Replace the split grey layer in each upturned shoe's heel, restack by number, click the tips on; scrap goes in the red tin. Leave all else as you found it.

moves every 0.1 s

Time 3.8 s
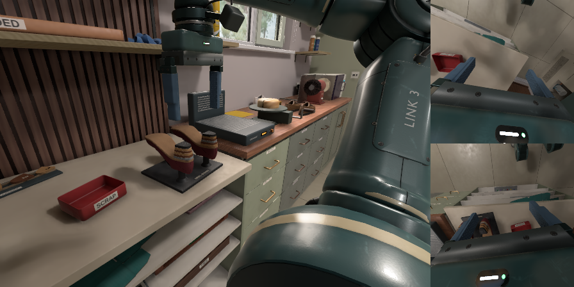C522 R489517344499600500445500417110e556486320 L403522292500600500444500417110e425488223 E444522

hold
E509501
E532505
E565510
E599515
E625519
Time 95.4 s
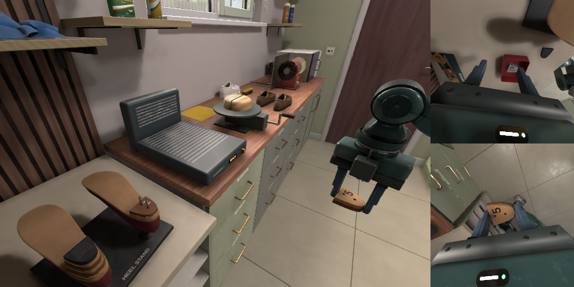C530 R569575327500600500567500426050e621539275 L368577307490597480588499452065e364539246 E500530

L442513492493516505500
L443516494493516505500
L444521497494516506500
L444524498494516507500
L446525499494516507500
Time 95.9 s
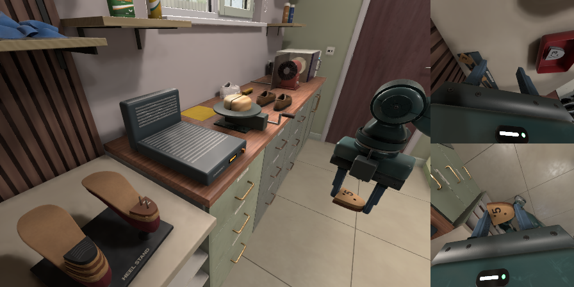C530 R569575327500600500567500426050e621539275 L339587304475593473571499430065e363540244 E500530

L447526500495516507500
L447527502496515507500
L446527502496515507500e501501510
L445527502496516507500e502501513
L447526503497516508500e502503514
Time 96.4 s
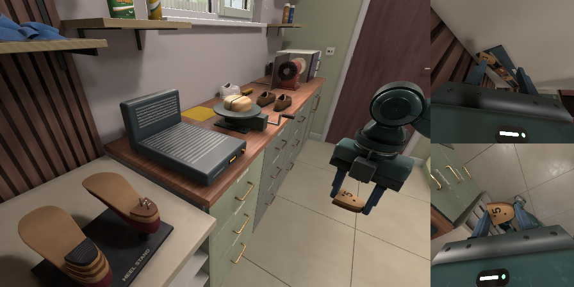C530 R569576327500600500567500426050e621539275 L311601304458587474551499414065e364542249 E500530

L450525502497515508500e502505515
L457521503498513507500
L469515504499510505500
L481510504500507503500
L491505504
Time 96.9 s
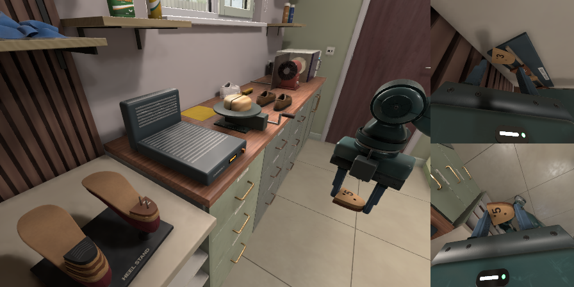C530 R569575327500600500567500426050e621539275 L294609304447582480535500406065e366544256 E500530

L497501502500501501500
hold
hold
hold
hold
L500506499500499500500
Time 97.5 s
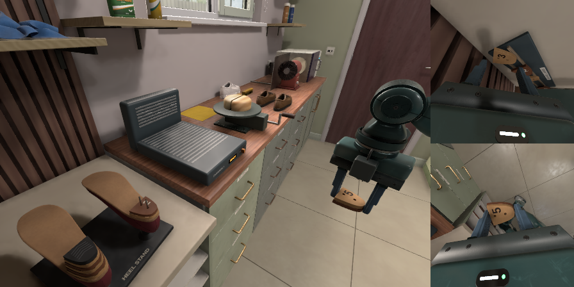C530 R569575327500600500567500426050e621539275 L294609304446582480535500406065e366544257 E500530

L499512497501498500500
L496514496
L494512496500499500500
L496508498
L498504500
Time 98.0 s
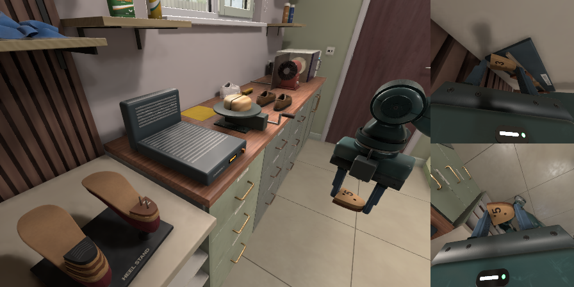C530 R569575327500600500567500426050e621539275 L292615303447582479537500407065e367547259 E500530

hold
hold
L500500500500500500483
hold
hold
hold
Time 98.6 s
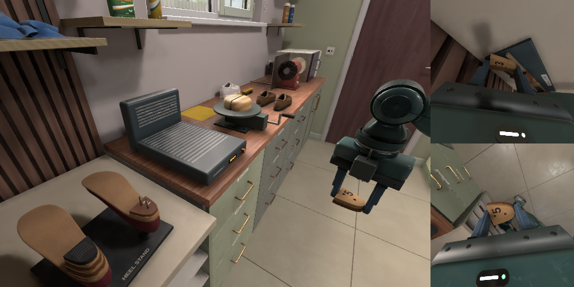C530 R569575327500600500567500426050e621539275 L292615303447582479537500407053e367547259 E500530

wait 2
L500499500500500500493
L500495500500500500504
L500490500
L500487500
L500487500
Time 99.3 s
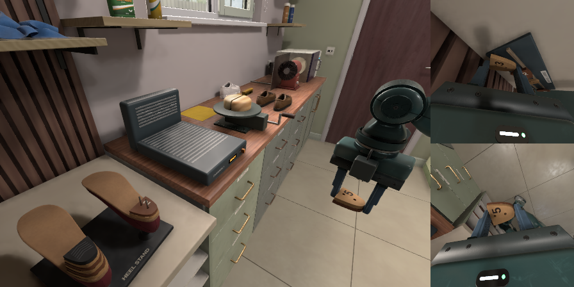C530 R569575327500600500567500426050e621539275 L292612303447582479537500407053e366546258 E500530

L500492500
hold
L500500500
hold
L501500500
L506498501
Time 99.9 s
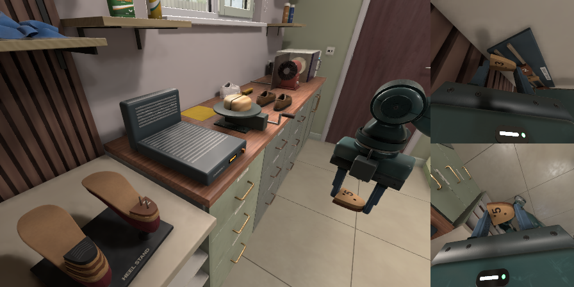C530 R569575327500600500567500426050e621539275 L292609303447582479537500407053e366545257 E500530

L513495501500499500500
L526490502500498500500
L539485504500498500500
L548482505500497500500
L552481505500497499500
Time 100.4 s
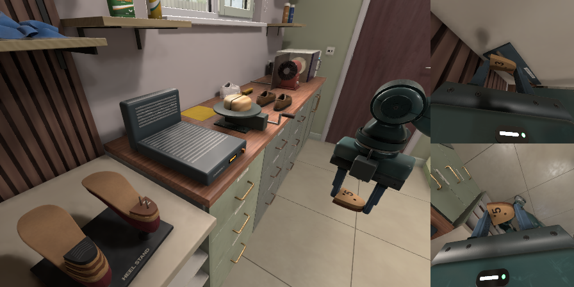C530 R569575327500600500567500426050e621539276 L310602305447582478540501408053e364542249 E500530

L554480506500497499500
L554480506499496500500
L554480505499496500500
L554480505499496499500
L555479505500496499500
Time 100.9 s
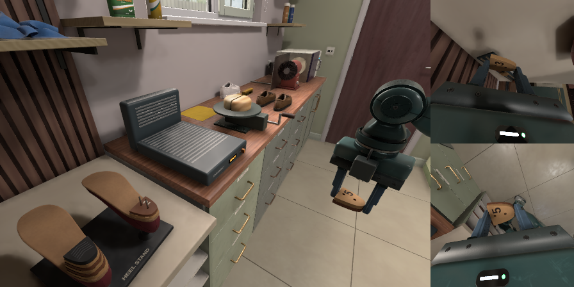C530 R569575327500600500567499426050e621539276 L338592307449582474545500411053e364541246 E500530

L553480506
L544484505499498500500
L533488504499498499500
L528491503499497499500
L528491503
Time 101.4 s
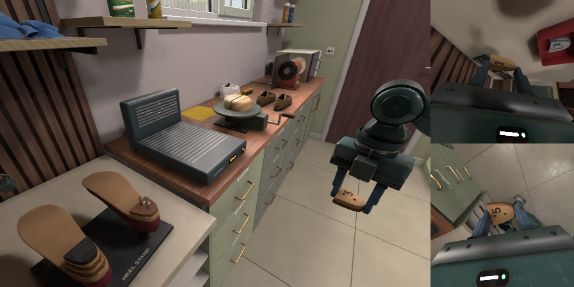C530 R569575327500600500567500426050e621539276 L358584309450582472549500413053e365540252 E500530

L533489504500498500500
L536486504500498500500e507467516
L541484504500497500500e509465518
L546483505500497500500e513467523
L552484506500497499500e517471528
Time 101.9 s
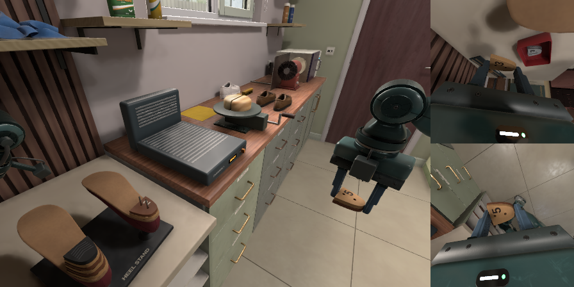C530 R569575327500600500567500426050e621539276 L376578311451582470552500414053e369526261 E500530

L555485507500497499500e520475531
L556488508500496500500e523480534
L556492509499496500500e525484535
L557495510500497499500e529486536
L558498511500497499500e534483535
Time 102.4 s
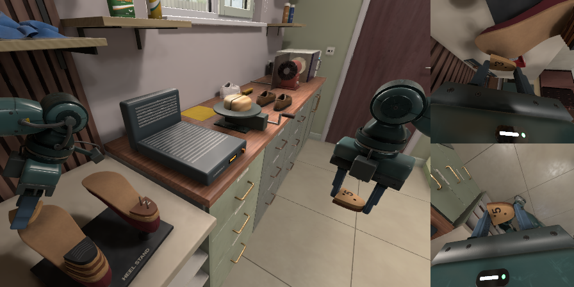C530 R569575327501600500567499426050e621539275 L405572315452582467557500418053e381516278 E500530

L557500511500497499500e537485534
L557502511500496499500e539490533
L557502512500497499500e542492531
L556502511500497500500e547488527
L556502511501497500500e548491524
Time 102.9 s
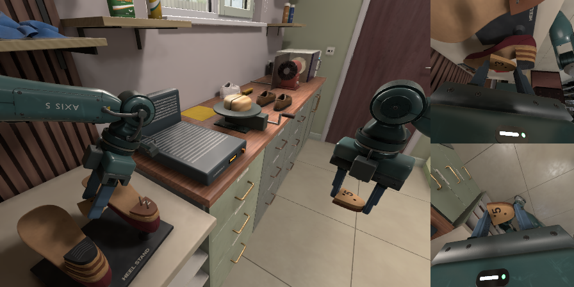C530 R569575327501600500567499426050e621539275 L435573321455581464561499421053e403509295 E500530

L556502511501497500500e547498522
L557502512500497499500e548504521
L557502512500497499500e549507519
L555502511500497500500e549508515
L551502510500497500500
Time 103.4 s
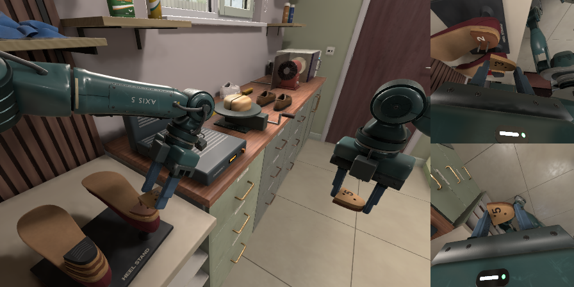C530 R569575327501600500567500426050e621539276 L467574327457581461566500425053e429510305 E500530

L544502509
L531501506500498499500
L518501504
L508501502
hold
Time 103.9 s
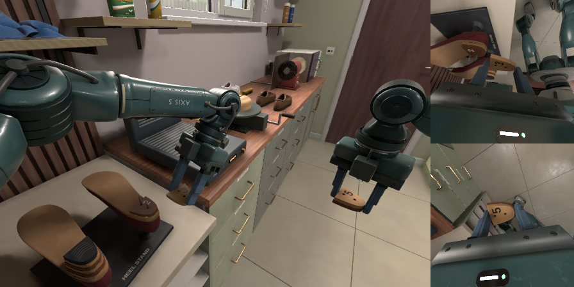C530 R569575327500600500567500426050e621539275 L479574330458582460568499427053e442514308 E500530

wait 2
B500499502
B503496512
B507492528
B511487546
B515482559
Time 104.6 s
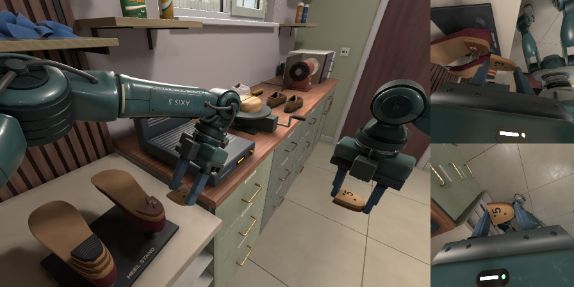C530 R569575327500600500567500426050e621539279 L479574330458582460568499427053e441514308 E500530

B517480567
B517480568
B515481564
B513484555
B510488540
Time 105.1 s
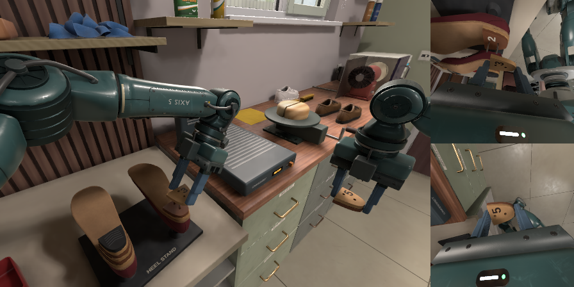C530 R569575327500600500567499426050e621539275 L479574330458582460568499427053e442514308 E500530

B506494522
hold
L500499499
hold
hold
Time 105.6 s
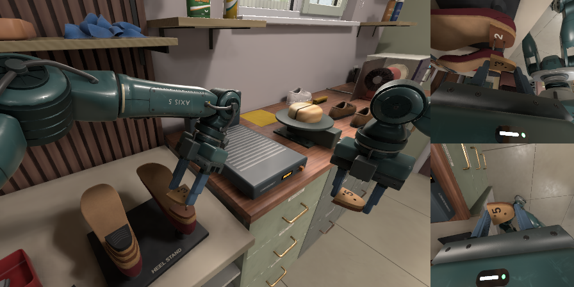C530 R569575327500600500567500426050e621539276 L479574330458582460568499427053e442514308 E500530

hold
hold
L500504503
L499508507500499501500
L499511508
L499510508
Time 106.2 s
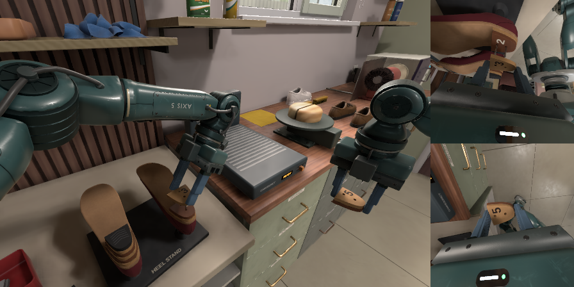C530 R569575327500600500567500426050e621539275 L479577332458581460569500427053e444517309 E500530

L499509504501500500500
L500507502
L500506500
L500506500
hold
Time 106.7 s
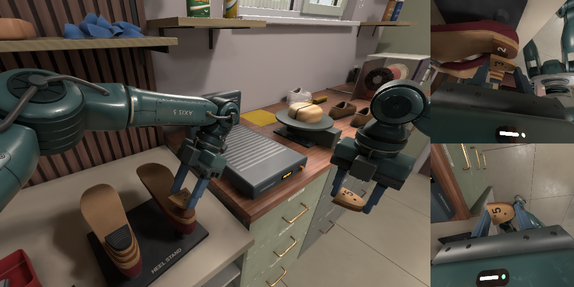C530 R569575327500600500567500426050e621539275 L478581333458582461569500427053e444519309 E500530

hold
hold
L500506500
L500512500
L500514500
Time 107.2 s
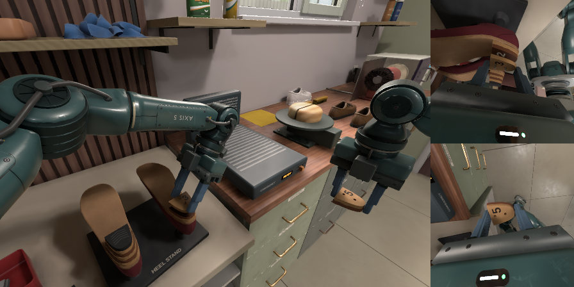C530 R569575327500600500567500426050e621539275 L478584333458582460569500427053e444520310 E500530

L500512500
L500508500
L500504500500499500510
hold
L500501500500500500500
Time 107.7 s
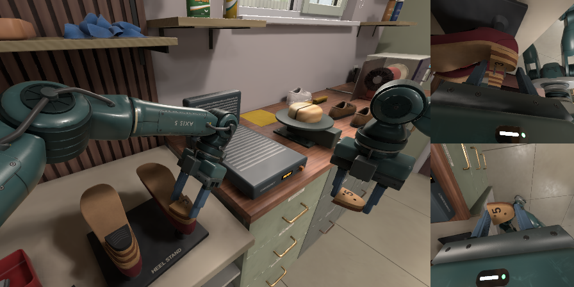C530 R569575327500600500567500426050e621539275 L478587333458582460569500428063e444522310 E500530

hold
L500499500
L500493500
R499500500 L500486500
R495500500 L500479500
R489500500 L498477498500501499495
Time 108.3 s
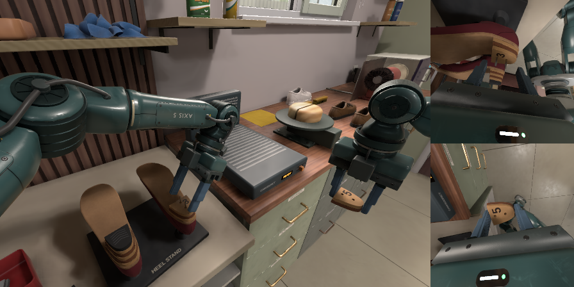C530 R567575327500600500567500426050e621539276 L478581333458582460569500427062e444520310 E500530

R478500500 L490480493501505498500
R466501500 L479487485503511496500
R455501500 L468493477504517494500
R447501500 L460496471505521492500e442476481
R443501500 L456498468505523491500e437480475
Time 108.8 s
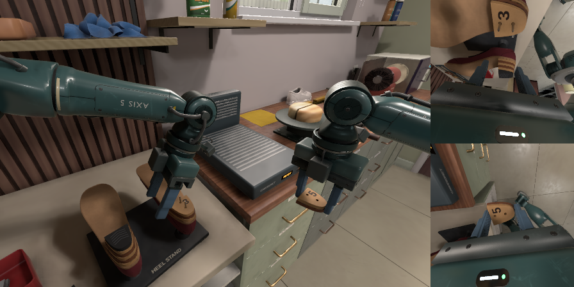C530 R546575327501600500567499426050e612538288 L464575323458588477547500412058e425509304 E500530

R443501501 L456500467504524490500e436488471
R442501501 L455503467503526489500
R442501500e457495529 L456507468502527489500
R442502500e455495526 L457516470501528488500
R443501501e452496523 L459525474500528488500
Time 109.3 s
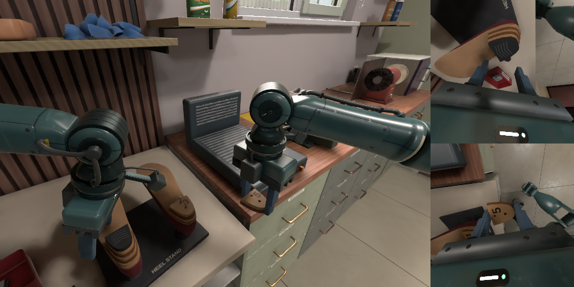C530 R516576327501600500567499426050e590537304 L441580307472596500501500400058e391510286 E500530

R443502501e449497520 L462535479499528488500
R442502501e448496516 L467542484498528488500
R443501501501499501500e448496512 L471548489496527489500
R445501501e449496508 L474550492496525490500
R452501501 L478546494496522491500e483534465
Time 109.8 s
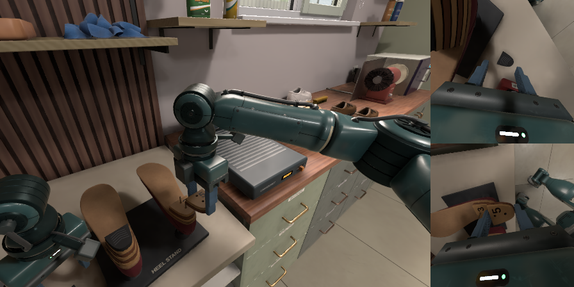C530 R487577327500600500568500427050e563534312 L426603300493600503455500411058e368531261 E500530

R461501501 L481540495496519493500e488528471
R473500501 L485529496497514495500
R484501500 L491518498498509497500
R493499500 L497507499
L499502500500501500500
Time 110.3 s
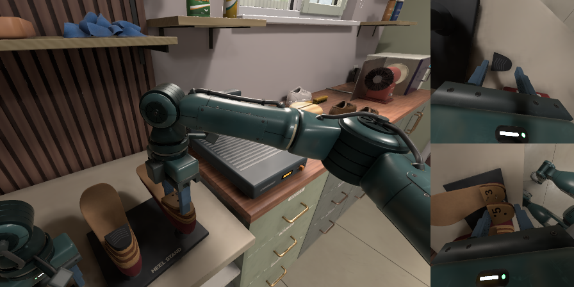C530 R476577327500600500568500427050e550534312 L420614299500600500440500420058e365539252 E500530

L500500500
hold
R500500500
R501501503
R502502507
R504503513500499500500
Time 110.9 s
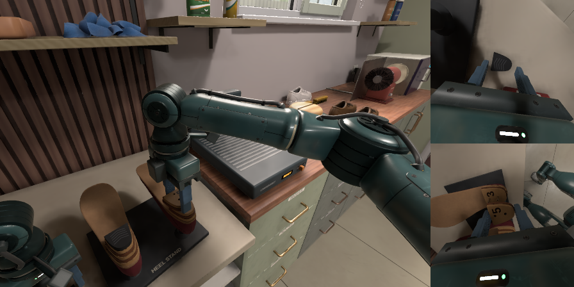C530 R477577329500600500568500427050e550534312 L420614299500600500440500420058e365539252 E500530

R505503516500498500500
R504504514
R503504509
R501505504
R500505501
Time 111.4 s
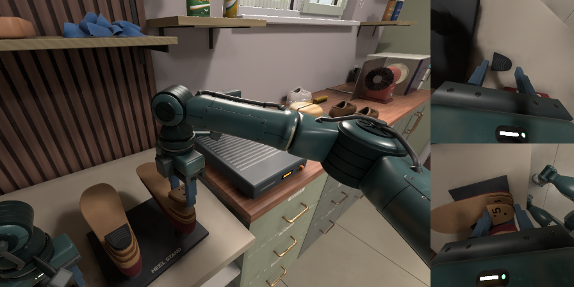C530 R478579334500600500569500428050e550535312 L420614299500600500440500420058e365539252 E500530

R500506500
R500506500
R500504500
hold
hold
R500504500 L500504500500501500500
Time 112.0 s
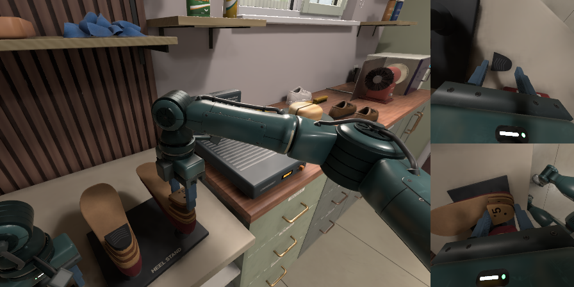C530 R478581334500600500569500428050e551536312 L420614299500600500440500420058e365539252 E500530

R500508500 L500509500
R500509500 L500512500
R500507500 L500511500
R500505500 L500507500
R500504500500500500510 L500504500500500500479
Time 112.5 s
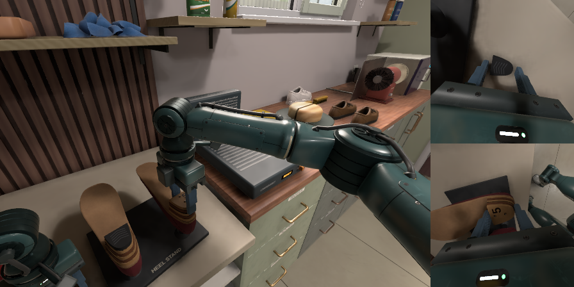C530 R478585334500600500569500428050e551538312 L420618299500600500439500421058e365539254 E500530

hold
hold
hold
R500498500 L500499501
R500493500 L500494500
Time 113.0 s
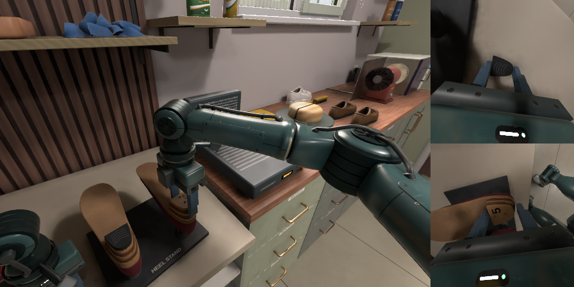C530 R478585334500600500569500428060e551539312 L420619299500600500439500421045e365539254 E500530

R501487500 L500487500
R502482499 L503477502500496500500
R506481498e503487500 L507468504500490500500
R517484493 L511458507500484500500
R531489487 L515451509500479500500
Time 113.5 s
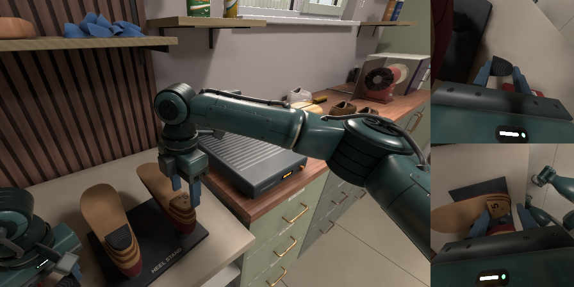C530 R482577333500600500569500428060e554534312 L423606301500600501450501414045e365537254 E500530

R543494482 L517449510499476500500
R549497479 L519449511499474500500
R552499478 L523452514500472500500
R553499477499501499500e552500486 L529457518500471500500
R554499477 L536467522500470500500
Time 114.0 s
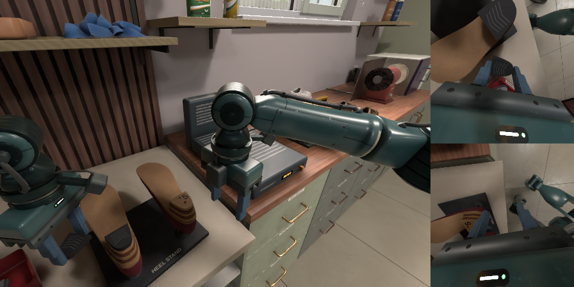C530 R506575322500600501569501428060e580535308 L434580307500600500495500400045e371526266 E500530

R553499478 L541477524500470500500
R553499478499500500500 L546488527500471500500e536475543
R552498478 L548497528500473500500e540479542
R549498479 L548504528500474500500e542485539
R542499482 L546507528501476500500e543491535
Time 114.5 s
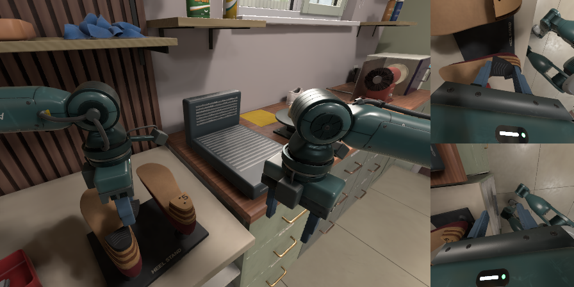C530 R533575311500600501569501427060e605537294 L457575321500600499544500410045e390515288 E500530

R531500487 L541508526501478500500e540494529
R519500492 L535507522501482500500
R509500496 L525505515500487499500
L515503509500492499500
L507501504
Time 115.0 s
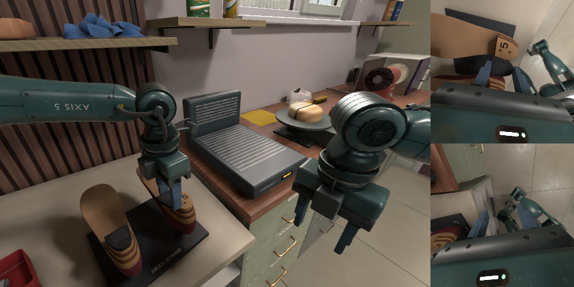C530 R543575307500600500569500427060e613538286 L473577330500600499568499426045e406513299 E500530

L502500502501499500500
hold
L499500500
hold
hold
L505502503
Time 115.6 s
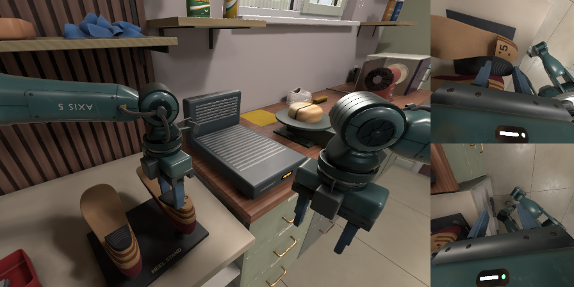C530 R543575307500600500569500427060e613538286 L474577331500600500568500427045e406513299 E500530

L510503507
L513505509
L511506508500499500500
L507506504
L502506502
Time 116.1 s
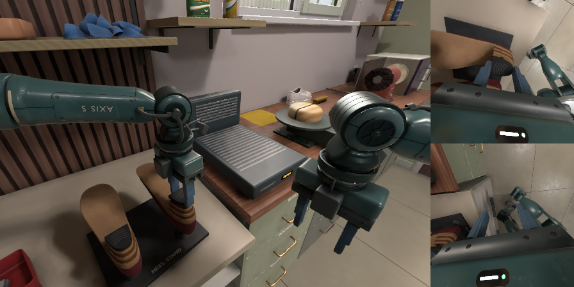C530 R543575307500600500569500427060e613538286 L479580334500600500569500427045e412514302 E500530

L500506500
L500506500
hold
hold
L499501500500500500510
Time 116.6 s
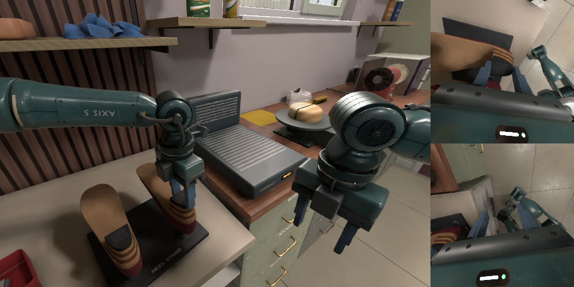C530 R543575307500600500569500427060e613538286 L479582334500600500569500427045e412515302 E500530

L499501500500500501508
hold
hold
L500499500
L500494500
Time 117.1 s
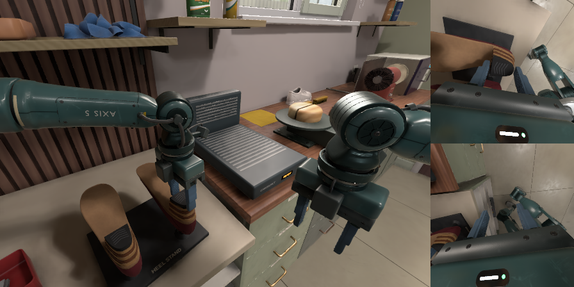C530 R543575307500600500569500427060e613538286 L479582334500600500569501427053e412515302 E500530

L500490500500501499500
L500492500
hold
L501499500
L501499500500500500477
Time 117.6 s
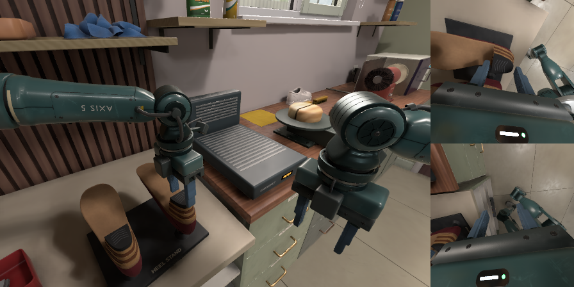C530 R543575307500600500569500427060e613538286 L479579334500600500568500427053e411514302 E500530

hold
hold
hold
hold
hold
L500501500
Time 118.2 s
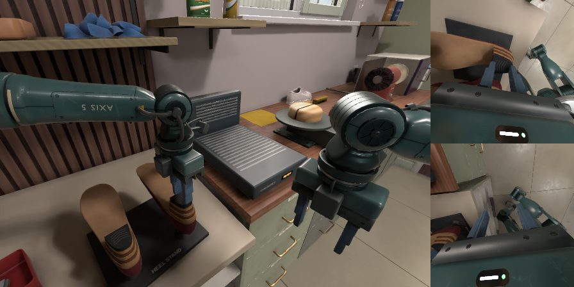C530 R543575307500600500569500427060e613538286 L479579334500600500568500427030e412514302 E500530

L500503500
L500505500
L500509500
L500513500
R500500501 L499519499
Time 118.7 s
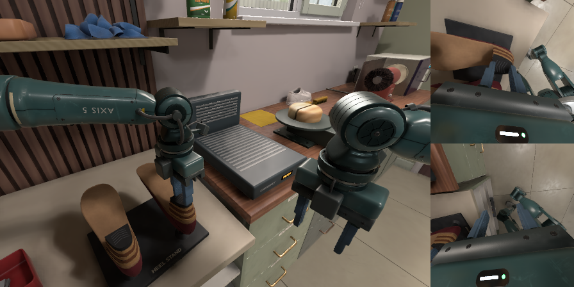C530 R543575308500600500569500427060e613538287 L479580335500600501568501427030e412515303 E500530

L499523499
L499524499498500501500
hold
hold
L499511500
